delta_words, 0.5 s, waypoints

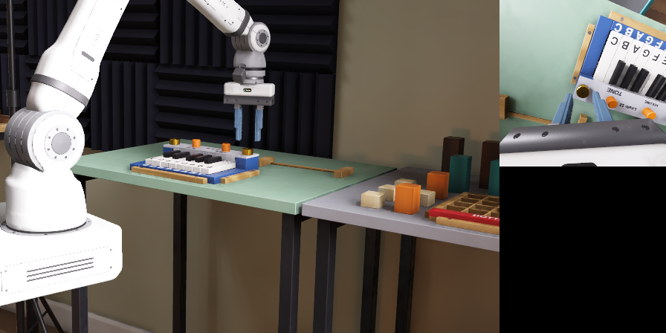R 3 248 1709, 0 100 -1, -98 0 18, 34. Base. Camera 1119, 0 18 98, 100 -3 0

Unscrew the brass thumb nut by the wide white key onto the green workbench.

R down 28
